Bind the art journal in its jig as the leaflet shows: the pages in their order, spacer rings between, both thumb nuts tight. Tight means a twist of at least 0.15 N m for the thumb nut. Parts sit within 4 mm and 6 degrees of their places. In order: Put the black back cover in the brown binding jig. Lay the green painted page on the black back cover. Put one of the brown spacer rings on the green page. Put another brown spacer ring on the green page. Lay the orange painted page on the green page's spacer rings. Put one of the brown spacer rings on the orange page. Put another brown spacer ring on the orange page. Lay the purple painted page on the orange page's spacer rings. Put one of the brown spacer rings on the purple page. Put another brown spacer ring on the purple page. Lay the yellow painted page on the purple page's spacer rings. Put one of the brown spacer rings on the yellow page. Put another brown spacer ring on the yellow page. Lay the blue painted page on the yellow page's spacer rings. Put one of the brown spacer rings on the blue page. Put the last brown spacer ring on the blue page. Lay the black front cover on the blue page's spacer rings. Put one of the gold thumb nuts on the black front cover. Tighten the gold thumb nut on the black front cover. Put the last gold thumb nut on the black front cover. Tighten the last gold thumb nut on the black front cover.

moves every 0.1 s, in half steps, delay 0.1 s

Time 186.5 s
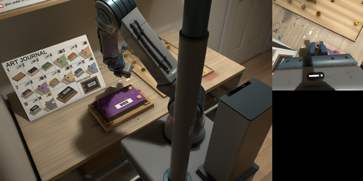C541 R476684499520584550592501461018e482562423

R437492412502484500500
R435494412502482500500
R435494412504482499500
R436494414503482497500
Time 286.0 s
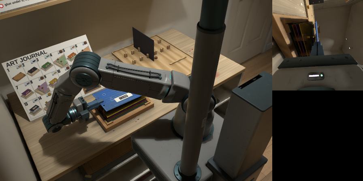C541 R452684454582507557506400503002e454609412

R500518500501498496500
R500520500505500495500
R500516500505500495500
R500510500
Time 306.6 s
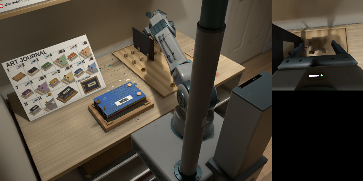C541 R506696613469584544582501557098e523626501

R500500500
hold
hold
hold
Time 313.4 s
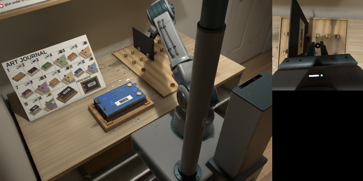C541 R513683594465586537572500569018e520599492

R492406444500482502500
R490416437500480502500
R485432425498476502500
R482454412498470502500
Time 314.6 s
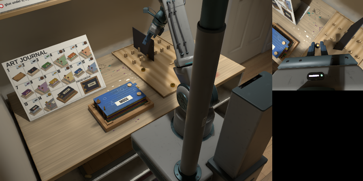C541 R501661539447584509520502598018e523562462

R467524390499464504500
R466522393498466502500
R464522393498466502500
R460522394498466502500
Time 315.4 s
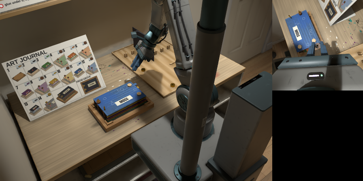C541 R486670496445582483473501596018e522554448

R450522405500472502500
R446522405500472502500
R443520408500474502500
R439520411498478502500
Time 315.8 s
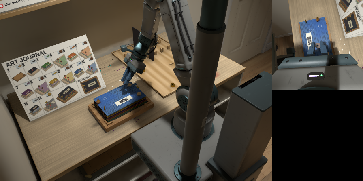C541 R476674475449581472453501588018e519554444

R438520415498480502500
R443518429500484502500
R450514443500490502500
R467508462500494502500
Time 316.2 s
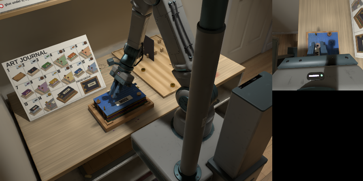C541 R461679455454581463438500578018e512555442

R481504480
R492502492
hold
hold
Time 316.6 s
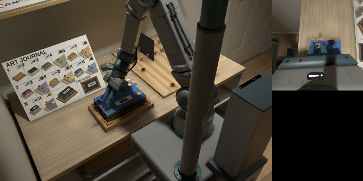C541 R456681449454580462436500577018e510556441

hold
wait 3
R495500497
R490502494
R485506489
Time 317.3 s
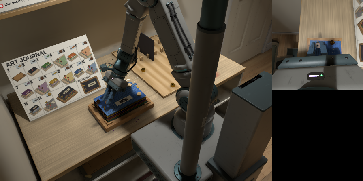C541 R456681449454580462436500577018e510556441

R483510487
R488512490
R493514495
R498514498
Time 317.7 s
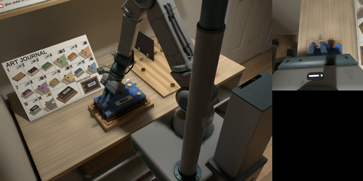C541 R453683447454580462436500577018e507557441

R500514500
R502516500
R502516500e483510506
R500514502e484508503
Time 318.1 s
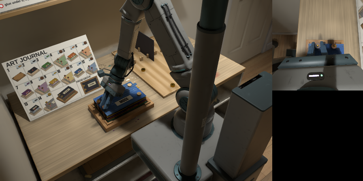C541 R453686446454580462436500577018e505559443

R500510502
R500506502
hold
R500502500
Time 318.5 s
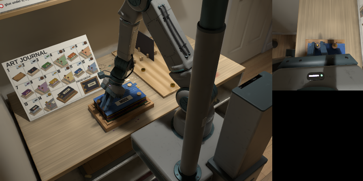C541 R453688446454580462436500577018e503560444

hold
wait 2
R500500500500500500514
R500500500500500500512
hold
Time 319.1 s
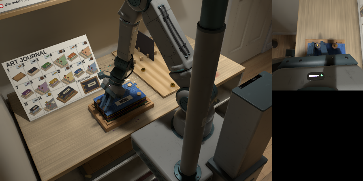C541 R453688446454580462436500577031e503560444

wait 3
R500492500
R502482502
R506466507500502502500
R509454514499506504500
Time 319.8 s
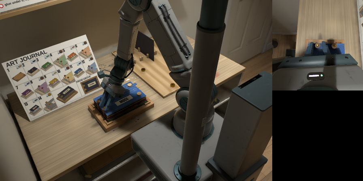C541 R452687447454580462436500577030e504559443

R520456533500512508500
R527466549501520512503
R537482564502526518500
R543492572502530520497
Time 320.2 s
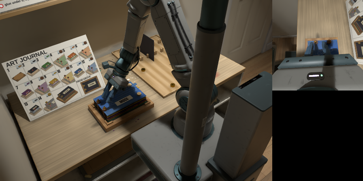C541 R456679451448578465441497581030e512554441

R546498578503532522500
R546500580503532522500
R546500580505532521500
R548498579502532520500
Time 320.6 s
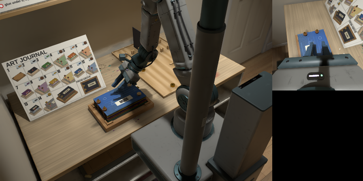C541 R466677469429568482464487592028e518556448

R548498579502532520500
R549498581503532522500
R549498581503532522500
R551500581503532522500
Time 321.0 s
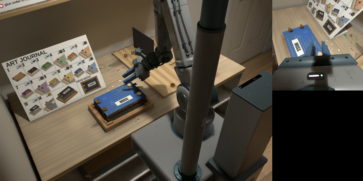C541 R476677486418557502489481598028e523560459

R551502581503532522500
R553504580503532522500
R553504580505532521500e522540552
R553506580505532521500
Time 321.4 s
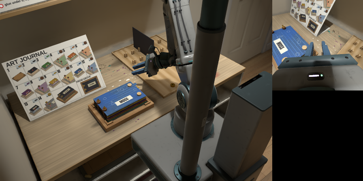C541 R488677503413543523515480597028e529567470

R553508580502532520500
R555510580502532520500
R555510580503532522500
R555510580503532522500
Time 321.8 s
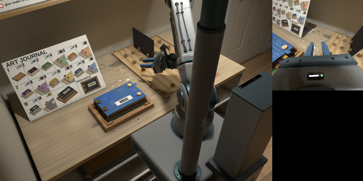C541 R499679521415529544540482590028e535576481

R557508580503534522500
R556508578503534522500
R557510580503532522500
R557510580502532520500
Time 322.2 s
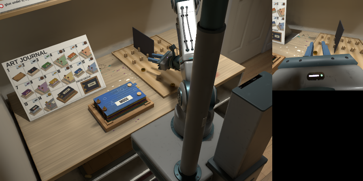C541 R511680538424515564563488577028e543586489

R549512573504530520500
R535514566504528518500e513540522
R512516553501522514500
R490514537500514508500
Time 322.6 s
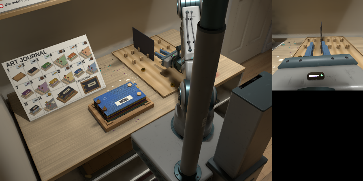C541 R522683553438503579579497562028e549595494

R484512520
R484508510
R490504502500502500500
hold
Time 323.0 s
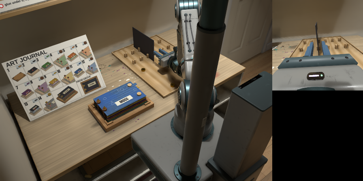C541 R519686559443500582582500557028e547599496

hold
hold
hold
R494502510
R486506521
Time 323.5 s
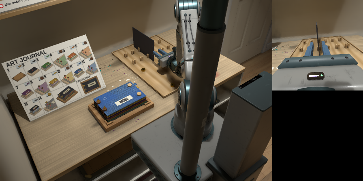C541 R519686559444500583583500556028e547599496

R478512531
R473514537
R476510532
R485506524
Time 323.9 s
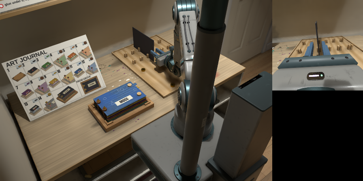C541 R514688565444500583583500556028e545602498

R494504512500500500500
hold
hold
R500498500500500500472
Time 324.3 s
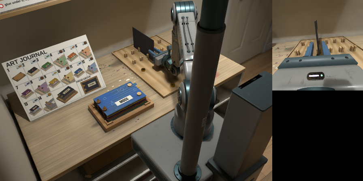C541 R512689568444500583583500556028e544604498

hold
R500500500
hold
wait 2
R500494500
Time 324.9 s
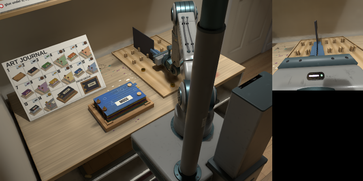C541 R513689568444500583583500556003e544604498

R500486500
R500464498
R500446498
R494428493505496503500e496444474
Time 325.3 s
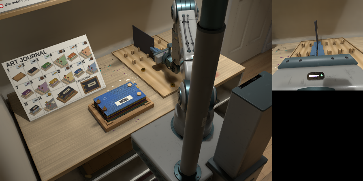C541 R513684568444501583583500556003e544600497

R490424484507492505500e498450474
R485436471512486508500e504466481
R482454457517480511500
R478470446523476511500
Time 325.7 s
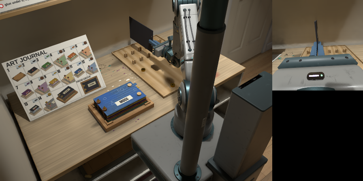C541 R510670563438493578578500562003e544590492

R474480440525474511500
R472484439527472510500
R472484441528472508500e526526515
R475486444530474508500e546530514
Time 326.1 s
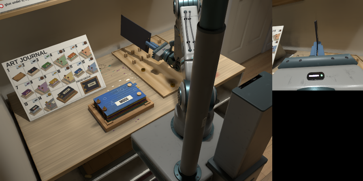C541 R504666551425476562565492576003e545594494

R478486448530474508500e554532513
R478488449530472508500e550532511
R478488449530472506500e547530508
R479490451530474506500e546530506
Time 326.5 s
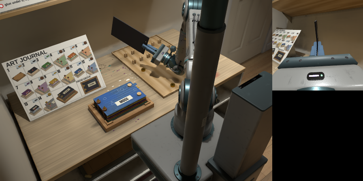C541 R499663539417461540550478583003e555600496

R479492453530474504500e544528505
R480494455528472504500e542528503
R480494457527472502500e537528502
R482496457530472504500e535530502
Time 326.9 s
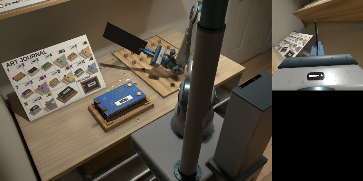C541 R495661530413453514534461586003e564605497

R482496457530472504500e533532503
R483500459528472504500e531538503
R483500461526472506500e523536503
R485500460526472506500e501524506
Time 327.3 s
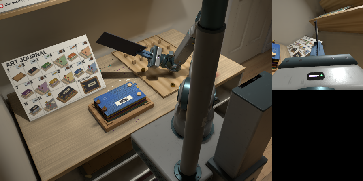C541 R492661522414451489520446582003e571612497

R485502460526472505500e484518510
R483504461526470505500e488522509
R485506462526470506500e490524508
R488506464526472508500
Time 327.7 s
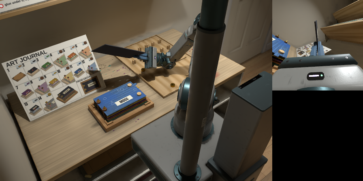C541 R488661513421453462505432573003e570617499

R485508462526472508500e477518509
R486508464526472508500e483522508
R488508466525472509500e477516507
R488510466525472509500
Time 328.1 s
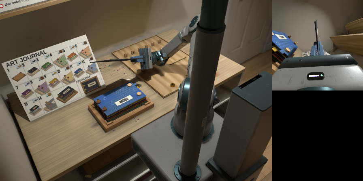C541 R485663505434459437496419558003e566622501

R486512466525474511500
R488510466525474511500
R491510467527472510500
R491512467527472510500
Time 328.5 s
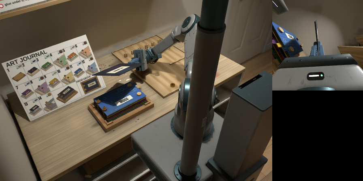C541 R483665498451468419492409541003e558623503

R489512470525474511500
R489510470525472509500
R490510472525472509500
R492510473525472511500
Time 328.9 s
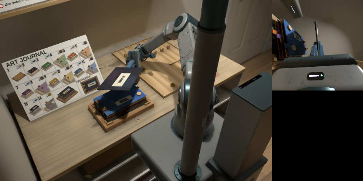C541 R480668491474485405492402518003e549621503

R492510475525472511500
R492508475525472509500
R493506477524472507500
R493506479524470507500
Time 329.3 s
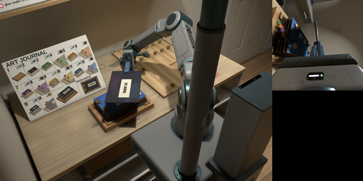C541 R479670485495502400498400498003e540618502

R493504479522468507500
R492504481522468505500
R492504481520468506500
R494502483519466504500e449472483
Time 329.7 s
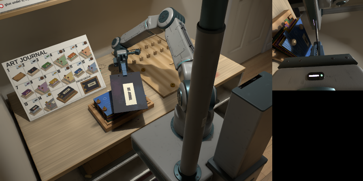C541 R477671481518519403505402482003e531613500

R494500483519466502500
R492500483517466502500
R493500485515464503500
R491500486515464501500
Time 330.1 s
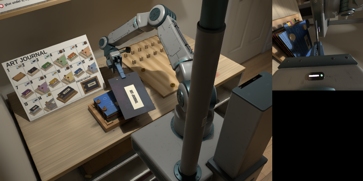C541 R476672478540532414513405471003e521607497

R490500484514464499500
R491500486512464497500
R491500486509462496500
R489500486509462494500e441488466
